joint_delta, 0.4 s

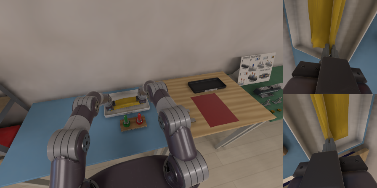R joints -3 57 27 57 -1 18 -86, 634 -164 44, 36 1 -93, 93 -1 36, 3. L joints -10 58 29 52 0 20 -80, 628 87 40, 34 -6 -94, -94 -1 -34, 10. Torso joints 772. Base. Camera 22 -19 827, 65 -16 -74, -24 -97 0

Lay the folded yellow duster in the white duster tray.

R498493518518492479509502 L498485524524497469505496 B500500500
